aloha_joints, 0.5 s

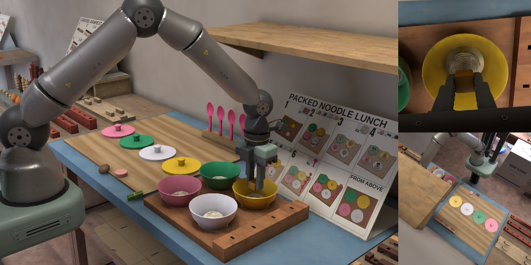R joints 29 44 3 92 -2 44 -26, 546 -255 83, 0 0 -100, 1 -100 0, 25. Torso joints 500. Base. Camera -238 -1023 650, 57 74 -36, 79 -62 -2
[0.500, 0.764, 0.045, 1.610, -0.041, 0.774, -0.449, 0.23, 0.500, 0.000, 0.000, 0.000]

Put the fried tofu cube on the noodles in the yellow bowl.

[0.504, 0.779, 0.047, 1.620, -0.037, 0.735, -0.450, 0.19, 0.500, 0.000, 0.000, 0.000]
